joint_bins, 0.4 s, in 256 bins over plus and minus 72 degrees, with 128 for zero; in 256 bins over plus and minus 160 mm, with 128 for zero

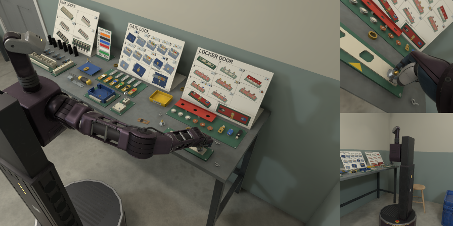R joints 23 95 -53 79 119 -27 -24, 396 -560 827, 0 2 -100, 100 -9 0, 6, tips 13 26 105, 13 51 105, 6 38 52, -9 36 47, -18 35 43. Torso joints 602. Base. Camera -366 -856 1803, 62 38 -68, 52 -85 0

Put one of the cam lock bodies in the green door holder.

128 128 128 128 128 128 128 60 128 118 128 128 136 128 128 126 131 128 127 132 129 126 130 128 128 128 128
